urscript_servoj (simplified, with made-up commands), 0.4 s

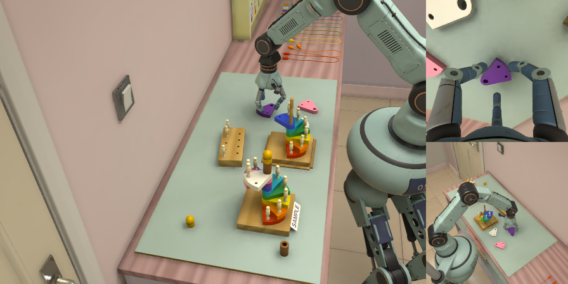R joints 141 45 98 9 46 -21, -441 -337 57, 1 0 -100, -59 -81 0, 66, tips 0 -28 147, 27 16 147, -54 31 147. Torso joints 205. Base. Camera 797 -948 978, -75 23 -62, 35 94 -7
servoj([2.4526, 0.7846, 1.7100, 0.1642, 0.7974, -0.3728])
rq_move(137)
set_thumb([0.000, -0.028, 0.147])
set_index([0.027, 0.016, 0.147])
set_middle([-0.054, 0.031, 0.147])
set_torso([0.205])
set_base([0.000, 0.000, 0.0000])

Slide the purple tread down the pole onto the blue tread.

servoj([2.4447, 0.8206, 1.7269, 0.1724, 0.7356, -0.3772])
rq_move(138)
set_middle([-0.055, 0.031, 0.147])
